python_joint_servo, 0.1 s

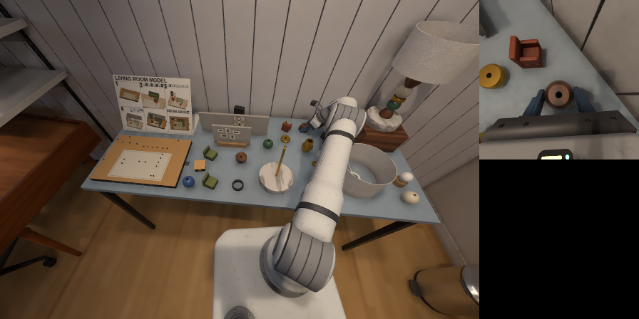R joints 30 73 50 36 58 78, 758 -279 18, 32 39 -86, 78 -62 1, 56. Torso joints 509. Base. Camera -2 146 752, 60 -3 -80, -6 -100 0
arm.servo_j([0.528, 1.275, 0.868, 0.629, 1.005, 1.366])
arm.gripper.move(0.056)
torso.move(0.509)
base.move(0.000, 0.000, 0.000)

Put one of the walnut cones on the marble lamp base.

arm.servo_j([0.531, 1.248, 0.889, 0.627, 1.011, 1.367])
arm.gripper.move(0.047)
